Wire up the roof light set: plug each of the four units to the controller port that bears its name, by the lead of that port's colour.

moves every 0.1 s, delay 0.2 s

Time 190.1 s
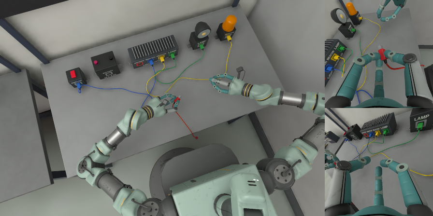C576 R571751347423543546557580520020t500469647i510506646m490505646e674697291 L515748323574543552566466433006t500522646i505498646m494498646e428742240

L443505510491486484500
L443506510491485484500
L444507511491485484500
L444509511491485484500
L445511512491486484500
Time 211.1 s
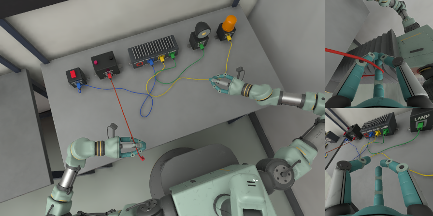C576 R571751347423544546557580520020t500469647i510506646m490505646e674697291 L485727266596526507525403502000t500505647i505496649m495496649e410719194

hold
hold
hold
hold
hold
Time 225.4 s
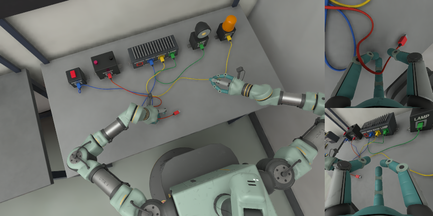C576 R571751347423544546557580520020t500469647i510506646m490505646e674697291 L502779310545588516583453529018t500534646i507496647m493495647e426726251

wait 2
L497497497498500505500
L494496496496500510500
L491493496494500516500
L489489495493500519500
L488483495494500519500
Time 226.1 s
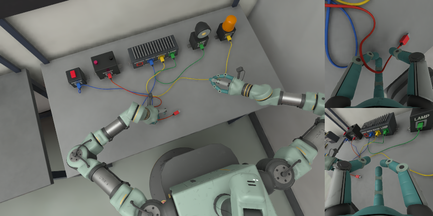C576 R571751347423544546557580520020t500469647i510506646m490505646e674697291 L500779309536592513587462531019t500535646i508496647m493495647e427722254

L488478495495500516500
L490474495496500512500
L492473495497500508500
L495476496
L497481498499500502500
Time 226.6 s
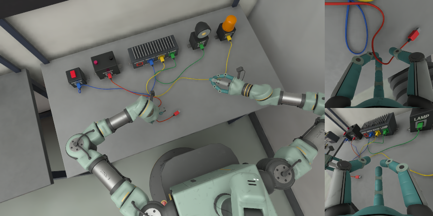C576 R571751347423543546557580520020t500469647i510506646m490505646e674697291 L495770307515599506593484532019t500535646i508496647m493495647e429709263

L498488499
L499493499
hold
hold
hold
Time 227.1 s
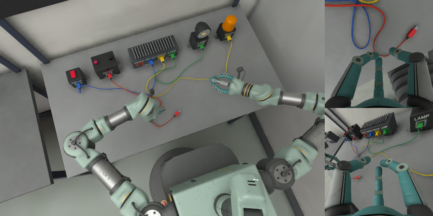C576 R571751347423544546557580520020t500469647i510506646m490505646e674697291 L495765307513599505593486533019t500535646i508496647m493495647e429706263

hold
hold
hold
L498499499
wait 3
B499499500
B496491501
L500499498 B489478502
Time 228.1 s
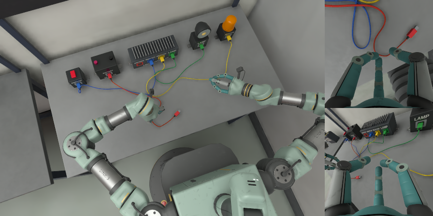C576 R571751347423544546557580520020t500469647i510506646m490505646e675697291 L494765307514599505593486533019t500535646i508496647m493495647e429706263

B483465504
B479458505
B480459504
B485469503
B493484502
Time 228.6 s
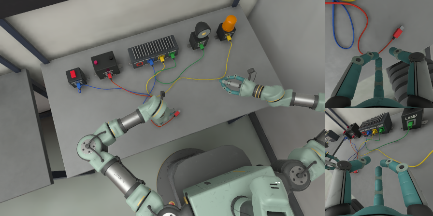C576 R589751344422543545556580520020t500469647i510506646m490505646e693697290 L513765303513599505593486534019t500535646i508496647m493495647e447706259

hold
hold
hold
hold
hold
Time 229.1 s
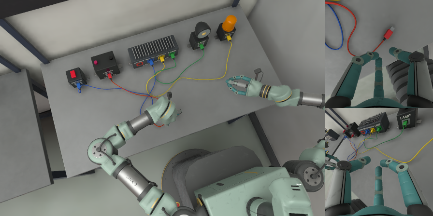C576 R589751344422544545557580521020t500469647i510506646m490505646e696697291 L514766303514599505593485535019t500535646i508496647m493495647e451706257

hold
hold
hold
hold
hold
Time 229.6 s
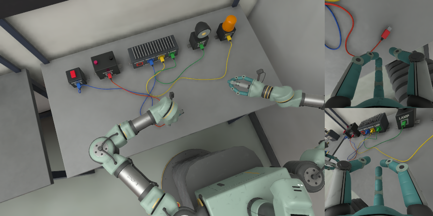C576 R593751344422543545556580520020t500469647i510506646m490505646e697697290 L517765303513599505593486534019t500535646i508496647m493495647e452706258

hold
hold
L500496499503504500500
L499493499506508501500
L498490499509512501500
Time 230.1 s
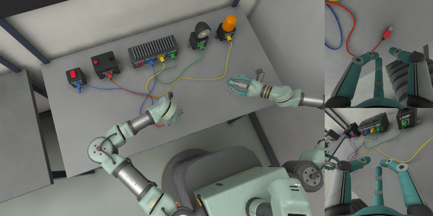C576 R592751344422543545556580521020t500469647i510506646m490505646e697697290 L516765303513599506593485533019t500535646i508496647m493495647e451706258

L498489498511516502500
L498490498513518502500
L498492499514519502500
L498495499514518502500
L498497500513518502500
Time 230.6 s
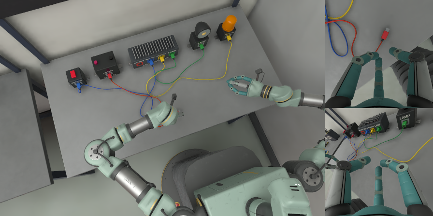C576 R592751344422543545556580521020t500469647i510506646m490505646e696697290 L515762303514597519598484509019t500535646i508496647m493495647e448703254

L497499500513519502500
L497501500513519502500
L497503500514519501500
L498505500514519501500
L498507501514518502500
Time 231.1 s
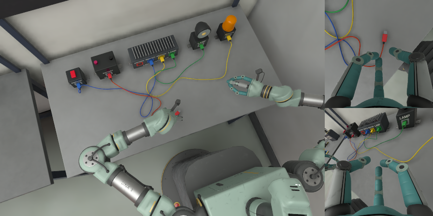C576 R592751344422544545556580520020t500469647i510506646m490505646e696697290 L515762304518593533597488479019t500535646i508496647m493495647e444704248

L499508501514518502500
L499509502514518502500
L500511502513519502500
L500512503513519502500
L501513503513518502500
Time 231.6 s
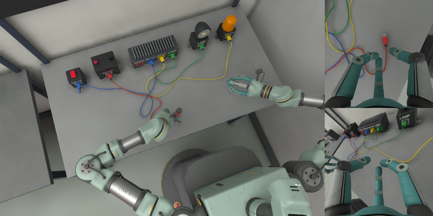C576 R592751344422544545556580521020t500469647i510506646m490505646e696697290 L515765306527585545588498452019t500535646i508496647m493495647e440709241

L501511503512515501500
L502508501509512501500
L501504500
L500501500503504500500
L500500499501501500500
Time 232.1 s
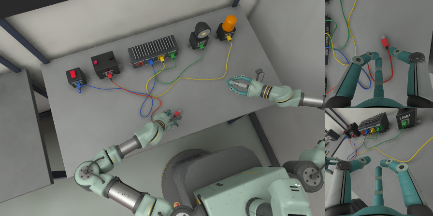C576 R592751344422544545556580521020t500469647i510506646m490505646e696697290 L515770307535579551576508435019t500535646i508496647m493495647e439713236

hold
hold
hold
L506503505
L512507510
L517514514
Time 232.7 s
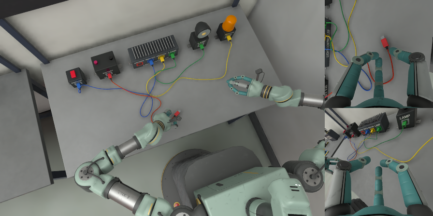C576 R592751344422544545556580521020t500469647i510506646m490505646e696697290 L516770307536578551575508434019t500535646i508496647m493495647e439713236

L517518514500499500500
L513519511
L509517506
R499498498 L504515502
L501512500
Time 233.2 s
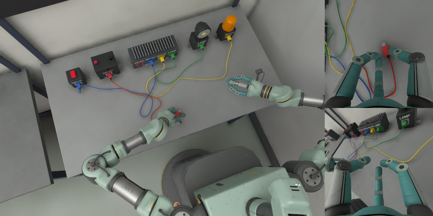C576 R592751344422544545556580520020t500469647i510506646m490505646e696697290 L522777313535578551575508435019t500535646i508496647m493495647e444719243

hold
L500503499
hold
hold
hold
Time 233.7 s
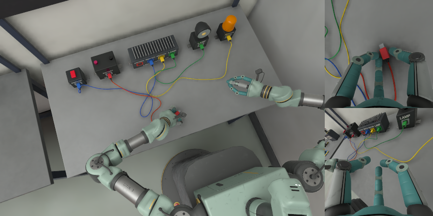C576 R592751344422544545556580521020t500469647i510506646m490505646e696697291 L522781314535578551575508435019t500535646i508496647m493495647e445722243

Lt500496500i496502500m504503499
Lt500495500
Lt500495500
Lt500495500m503501499
Lt500495500
Lt500499500
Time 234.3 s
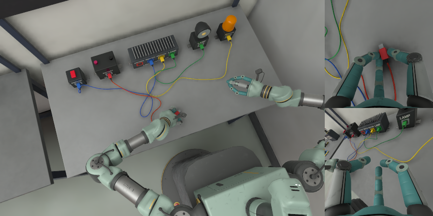C576 R592751344422544545556580521020t500469647i510506646m490505646e696697291 L523781314535578551575508435013t500530647i506498648m493497648e445722243

L500497498t500491497i485508491m515508491
L500493498t500482492i474514480m525514480
L500484499t500475488i467518471m532518471
L499476499
L499473499
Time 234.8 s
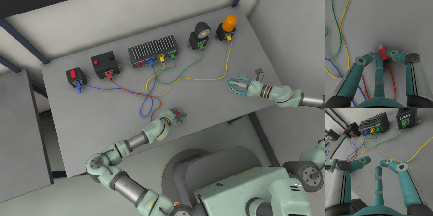C576 R592751344422544545556580521020t500469647i510506646m490505646e696697291 L523780313535578551575508435008t500527646i504499647m494499647e445721243

L499477499t500478490i471515475m530515475
L500484499t500483494i476512482m525512482
hold
Lt500483493
hold
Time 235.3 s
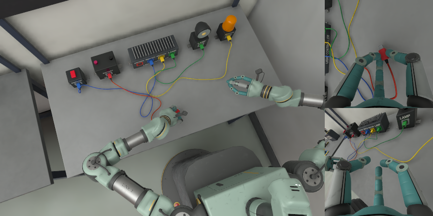C576 R592751344422543545556580521020t500469647i510506646m490505646e696697290 L522771314535578551575508435008t500527646i504499647m494499647e444716244

hold
L497492501500496500500
L494485505500491500500
L488477511500485500500
L483474516500481500500
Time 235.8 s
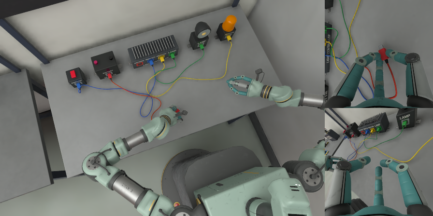C576 R592751344422544545556580521020t500469647i510506646m490505646e696697290 L522770314533578552578508438008t500526646i504499647m494499647e444715245

L477475522500478500500
L473478526500478501500
L469483530500478501500
L467487532500478501500
L465492535501478500500
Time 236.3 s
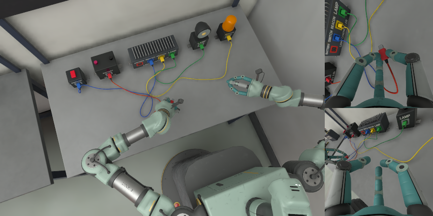C576 R592751344422543545556580521020t500469647i510506646m490505646e696697290 L512760324516579559593509464008t500526646i504499647m494499647e445710249

L464497536501478501500
L463502538500477501500
L463506539500477501500
L464511540500477500500t500481492i473514478m528514478
L466515540501478500500t500478490i471516474m530515474
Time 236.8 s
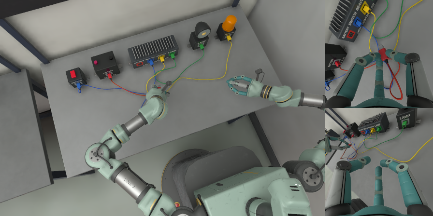C576 R592751344422544545556580521020t500469647i510506646m490505646e696697290 L496760341495579561599509496008t500526646i504499647m494499647e449709255

L468520540501478501500t500476488i468517471m533517471e526505528
L471524539501479501500e529499531
L477522533500482501500e529495530
L484518524501486501500e525495525
L491510514501491500500t500477489
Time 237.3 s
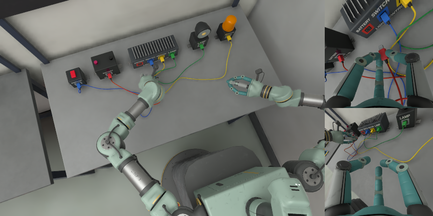C576 R592751344422544545556580520020t500469647i510506646m490505646e696697290 L483769358476579557596510527008t500526645i504499647m494499647e460710266

hold
Lt500482493i474514479m527514479
L499499498t500484493i476513481m525513481
hold
hold
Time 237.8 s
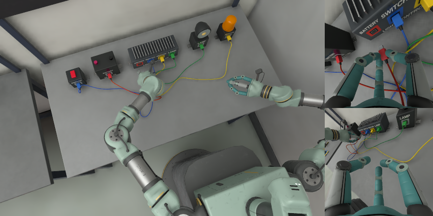C576 R592751344422543545556580521020t500469647i510506646m490505646e696697290 L480772362472578555593510534008t500526646i504499647m494499647e463709269

hold
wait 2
L497499507501500503500e510498509
L494500516502500505500e516495514
L492500522503500506500e521493518
L492500522503500506500e521494517
